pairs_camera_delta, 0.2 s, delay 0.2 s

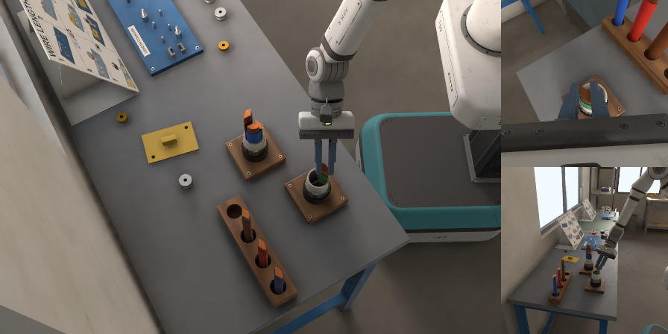R 159 3 1226, 2 94 35, -100 1 4, 15. Camera 1268, -4 -41 -91

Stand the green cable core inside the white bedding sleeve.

position x=+0 y=+2 z=+4 rotation rx=+0.4 ry=-0.1 rz=+0.0 grip=+19
